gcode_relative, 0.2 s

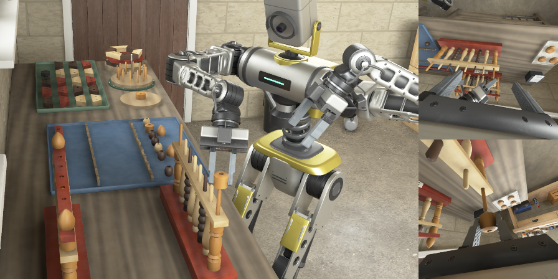R 543 191 291, 49 41 -77, -64 77 0, 32. L 367 274 395, 41 -34 -85, 64 77 0, 110. Base. Camera 1392 913 918, -67 -61 -43, -69 72 6

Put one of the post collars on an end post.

T1 G91 G1 X0.5 Y-0.8 Z-5.0 A0.0 B0.0 C0.0 S0.3
